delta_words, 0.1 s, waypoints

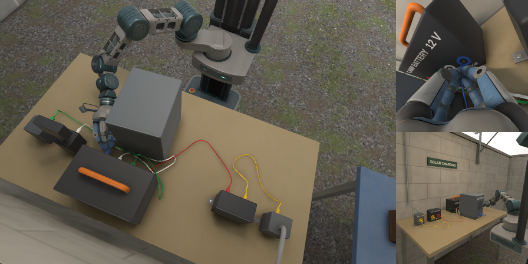R -297 861 329, 7 29 -95, 3 96 29, 0, tips 0 -6 160, 12 0 161, 0 13 156, -14 0 157. Base. Camera 922, 8 90 42, 100 -9 0

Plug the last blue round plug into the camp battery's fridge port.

R left 1 near 4 tipnear 1 cw 4t500511495i484500492m500496498r506500497 B500500500
